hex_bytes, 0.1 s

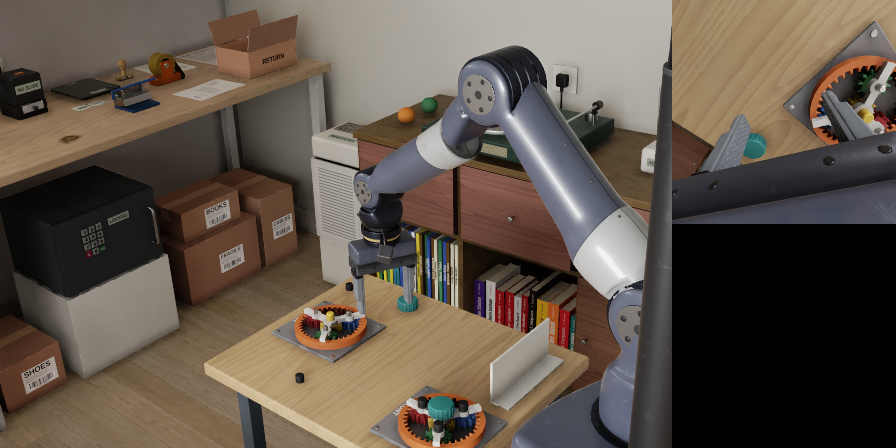R 34 800 1365, 0 100 0, -95 0 -32, 79. Base. Camera 1670, -3 43 90, 100 7 0

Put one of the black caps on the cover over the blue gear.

8A97157F6800800800A63800800800
